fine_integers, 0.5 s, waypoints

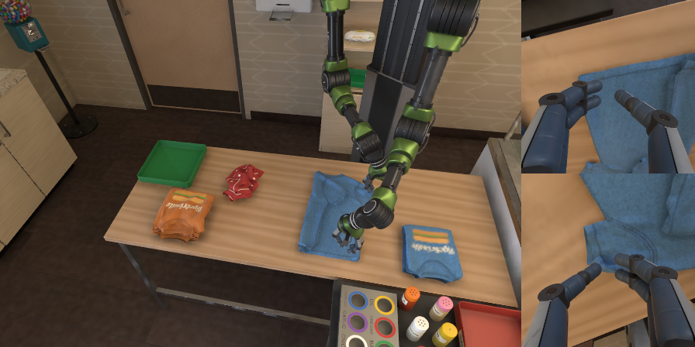R 265 222 67, 0 -1 -100, 13 -99 1, 16, tips 0 -17 145, 12 16 147, -12 16 147. L 553 309 66, 5 2 -100, 33 -94 -1, 16, tips 0 17 146, 12 -16 146, -12 -16 147. Base. Camera 1184 652 1190, -42 -54 -73, -75 66 -6
26498,22211,6737,31281,1992,-41,1602,0,-1720,14545,1151,1612,14656,-1151,1573,14652,55313,30933,6580,-30805,-5215,-808,1600,0,1713,14553,1151,-1576,14647,-1152,-1617,14675,0,0,0

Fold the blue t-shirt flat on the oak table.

24733,23222,6261,31284,2750,-29,1743,0,-1817,14545,1151,1623,14652,-1152,1582,14647,53261,33850,5920,-30124,-8967,-26,1634,0,1757,14550,1152,-1632,14645,-1151,-1629,14671,1,-2,-2
